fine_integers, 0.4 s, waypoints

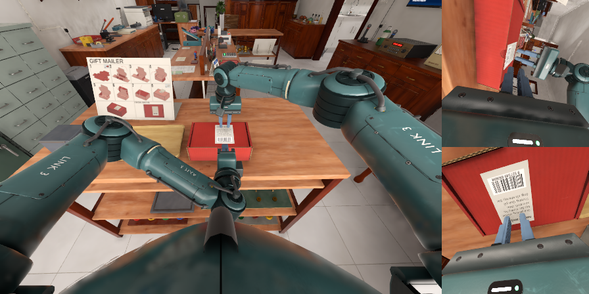R 605 -16 106, 15 0 -99, 0 100 0, 20. L 445 -13 121, 98 1 -21, 21 0 98, 10. Base. Head 0 46. Camera 110 0 476, 70 0 -71, 0 -100 0
60527,-1585,10631,-71,29941,21,1953,44508,-1333,12137,13556,13676,11123,1005,0,0,0,0,7954

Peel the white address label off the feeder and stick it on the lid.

57721,-1587,9419,-71,29948,27,1953,44531,-1345,12132,13558,13679,11136,1005,1,4,0,0,7941
